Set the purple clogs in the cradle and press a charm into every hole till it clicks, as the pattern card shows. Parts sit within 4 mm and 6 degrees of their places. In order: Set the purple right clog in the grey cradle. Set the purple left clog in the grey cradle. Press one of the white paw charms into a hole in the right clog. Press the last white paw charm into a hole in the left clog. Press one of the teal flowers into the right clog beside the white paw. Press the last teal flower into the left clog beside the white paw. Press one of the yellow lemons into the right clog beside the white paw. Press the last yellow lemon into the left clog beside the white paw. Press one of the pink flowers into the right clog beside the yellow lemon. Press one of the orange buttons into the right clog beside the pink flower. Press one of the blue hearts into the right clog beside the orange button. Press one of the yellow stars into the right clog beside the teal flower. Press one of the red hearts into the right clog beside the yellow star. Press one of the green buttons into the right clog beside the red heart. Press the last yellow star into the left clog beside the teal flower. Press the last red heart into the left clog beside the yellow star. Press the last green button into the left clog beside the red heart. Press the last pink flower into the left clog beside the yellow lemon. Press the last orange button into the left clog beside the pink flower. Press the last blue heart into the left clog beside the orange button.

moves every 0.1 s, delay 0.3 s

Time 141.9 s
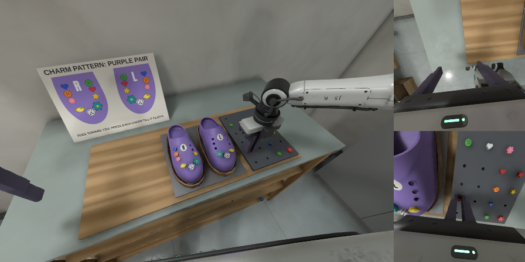C549 R551623331500600500595500532013e610531292 L401581271500600500594500533110e362535211 E493549

R498482499500500502509
R492468498501500505500
R485458496502501508500
R475456494501501510500
R466459491501500510500
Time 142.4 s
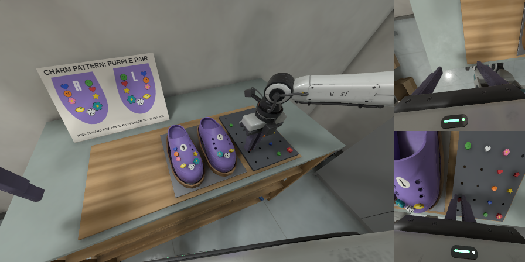C549 R549615331496600501595503532013e612528289 L401581271500600500594500533110e362535211 E493549

R458466489501501510500e494487503
R453472488501501510500
R450479488502500510500
R447486488502500511500
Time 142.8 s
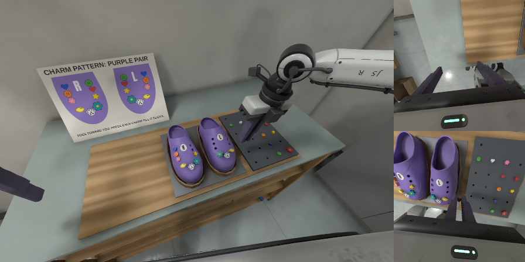C549 R535597327481598504594516531013e613523288 L401581271500600500594500533110e362535211 E493549

R447496488501501511500
R450504490501501510500e481502515
R461512494502500509500e486505511
R474516497501500507500
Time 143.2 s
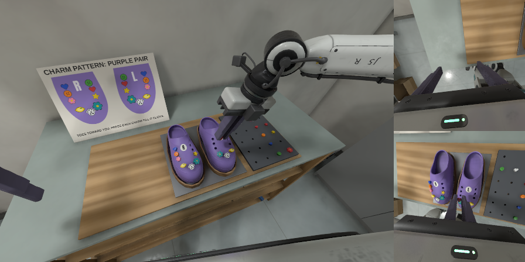C549 R512591322467594506590530531013e606521294 L401581271500600500594500533110e362535211 E493549

R487512499
R496505501
R499502501
hold
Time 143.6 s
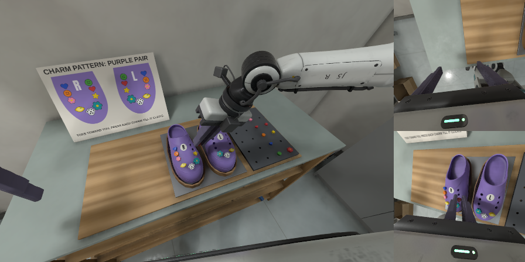C549 R499596320458590508587538531013e600523298 L401581271500600500594500533110e362535211 E493549

hold
R501501500
hold
R500500500
hold
